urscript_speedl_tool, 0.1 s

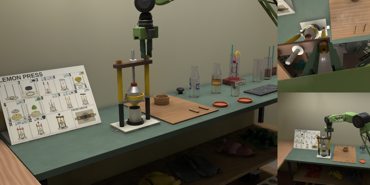R 27 234 1486, 0 100 0, 74 0 67, 26. Base. Camera 536, -1 25 97, 100 3 0

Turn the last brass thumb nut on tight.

speedl(in_tool([0.000, 0.000, 0.000, 0.00, 0.00, 1.58]), a=5)
rq_move(213)
set_base([0.000, 0.000, 0.00])
